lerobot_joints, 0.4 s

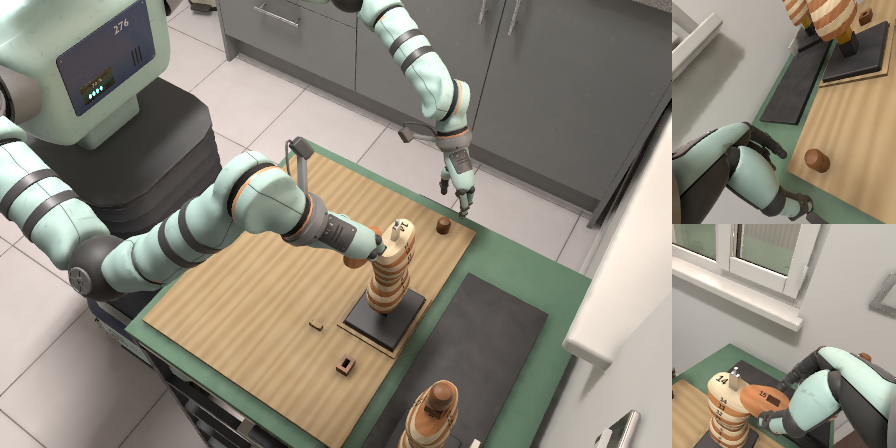R joints 71 22 -12 80 75 -107 77, 645 -64 310, -2 46 -89, 100 3 -1, 18, tips 14 14 105, 13 52 105, 6 38 53. L joints 70 53 -70 65 99 -45 5, 657 250 70, 0 0 -100, -87 50 0, 33, tips 12 -8 105, 13 -71 105, 6 -37 62. Torso joints 227. Base. Camera 856 -448 983, -32 48 -82, 83 55 -1
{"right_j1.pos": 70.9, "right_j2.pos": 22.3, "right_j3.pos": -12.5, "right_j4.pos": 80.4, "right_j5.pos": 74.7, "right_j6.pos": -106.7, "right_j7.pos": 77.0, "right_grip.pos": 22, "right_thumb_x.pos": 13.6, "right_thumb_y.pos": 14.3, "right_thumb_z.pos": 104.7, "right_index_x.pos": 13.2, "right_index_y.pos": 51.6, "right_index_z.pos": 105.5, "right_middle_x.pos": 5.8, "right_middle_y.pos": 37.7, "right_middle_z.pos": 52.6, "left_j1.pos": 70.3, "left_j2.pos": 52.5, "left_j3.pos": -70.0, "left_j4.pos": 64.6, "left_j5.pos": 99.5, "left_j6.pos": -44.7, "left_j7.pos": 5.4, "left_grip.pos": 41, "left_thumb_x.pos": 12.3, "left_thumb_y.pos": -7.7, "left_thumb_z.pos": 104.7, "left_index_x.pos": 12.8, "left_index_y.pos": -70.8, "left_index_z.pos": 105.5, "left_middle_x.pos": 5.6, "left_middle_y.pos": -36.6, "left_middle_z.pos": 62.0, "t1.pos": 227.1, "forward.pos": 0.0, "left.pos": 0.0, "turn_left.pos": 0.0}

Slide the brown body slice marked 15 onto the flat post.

{"right_j1.pos": 74.3, "right_j2.pos": 20.9, "right_j3.pos": -13.4, "right_j4.pos": 76.3, "right_j5.pos": 72.5, "right_j6.pos": -105.4, "right_j7.pos": 77.2, "right_grip.pos": 3, "right_thumb_x.pos": 13.6, "right_thumb_y.pos": 26.8, "right_thumb_z.pos": 102.7, "right_index_x.pos": 14.7, "right_index_y.pos": 39.6, "right_index_z.pos": 101.5, "right_middle_x.pos": 5.8, "right_middle_y.pos": 37.8, "right_middle_z.pos": 52.6, "left_j1.pos": 70.3, "left_j2.pos": 52.6, "left_j3.pos": -70.0, "left_j4.pos": 64.7, "left_j5.pos": 99.5, "left_j6.pos": -44.7, "left_j7.pos": 5.5, "left_grip.pos": 42, "left_thumb_x.pos": 12.4, "left_thumb_y.pos": -6.9, "left_thumb_z.pos": 104.6, "left_index_x.pos": 12.9, "left_index_y.pos": -71.2, "left_index_z.pos": 105.5, "left_middle_x.pos": 5.6, "left_middle_y.pos": -36.6, "left_middle_z.pos": 62.1, "t1.pos": 227.1, "forward.pos": 0.0, "left.pos": -0.1, "turn_left.pos": 0.0}
